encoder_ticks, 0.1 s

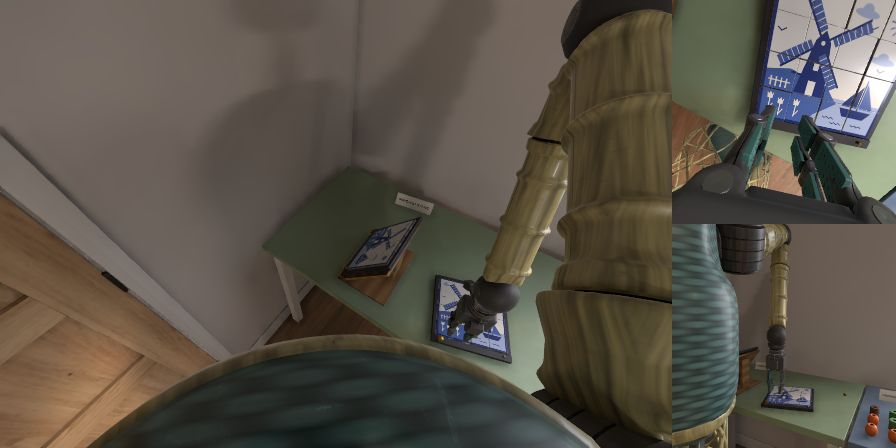R joints 117 23 -16 138 -11 25 10, 354 -392 86, 1 -1 -100, -45 -89 0, 32. Torso joints 819. Camera 126 -9 882, 63 -8 -77, -12 -99 0
3378,2305,1864,3622,1922,2327,2161,32,819

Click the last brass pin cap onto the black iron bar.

3425,2362,1804,3586,1869,2265,2138,32,819
